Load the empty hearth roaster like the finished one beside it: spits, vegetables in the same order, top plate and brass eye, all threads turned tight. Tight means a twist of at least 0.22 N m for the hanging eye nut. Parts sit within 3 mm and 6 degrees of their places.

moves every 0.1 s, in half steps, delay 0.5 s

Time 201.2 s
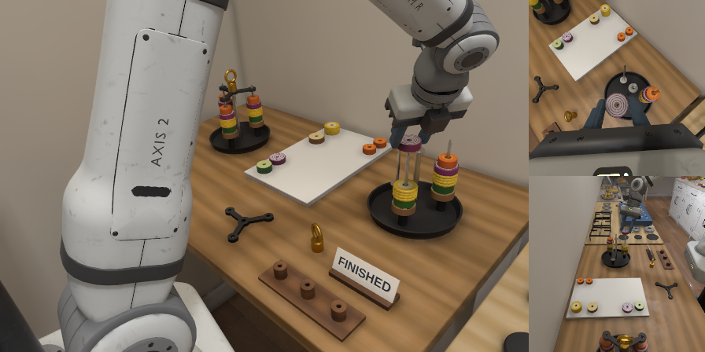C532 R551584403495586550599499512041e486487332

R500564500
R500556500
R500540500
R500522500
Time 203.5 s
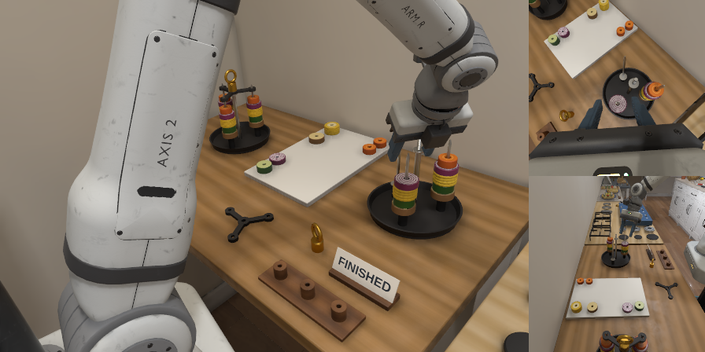C532 R552585405496586550600499509052e486487333

R499578608503526500497
R501580606501526499500
R499576608501524499500
R499572610501524499500
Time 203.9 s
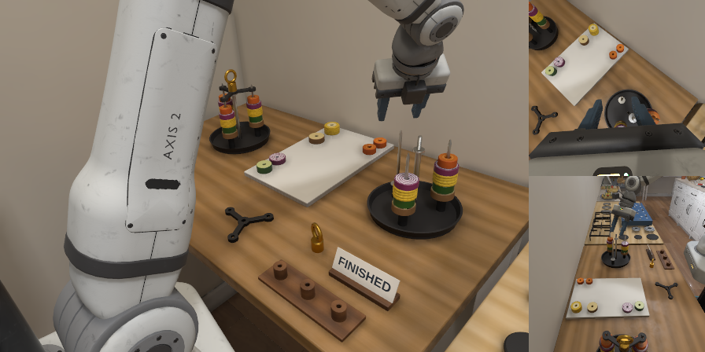C532 R552581425503587550600499495052e487490341

R499570608500522500500
R499564596500516500500
R499558576501510499500
R500548547
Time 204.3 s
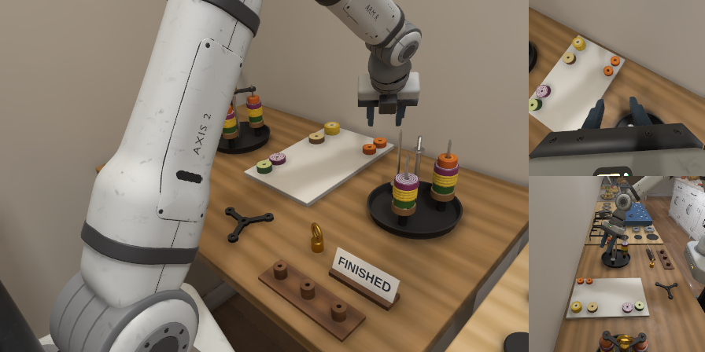C532 R552595447512587549597500477045e492499357

R500538523
R502522507
hold
hold
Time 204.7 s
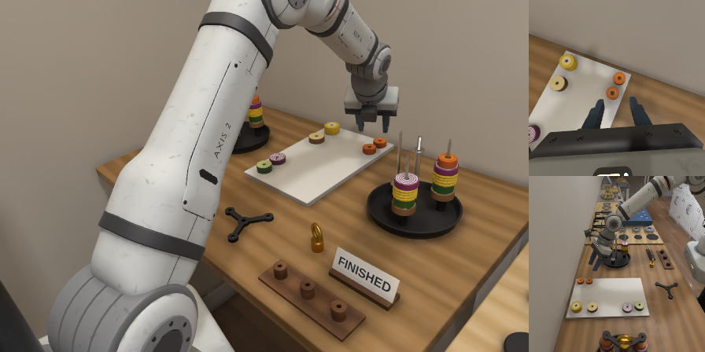C532 R551611471519587546593500462045e496517377

hold
hold
hold
hold
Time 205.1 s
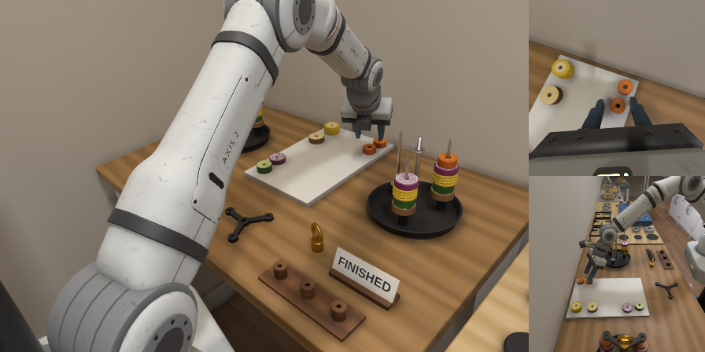C532 R552617476520586546592500461045e496521380

R501518499
R501536499500500500496
R500544500
R500534500
R499520499
R499508499500500500496
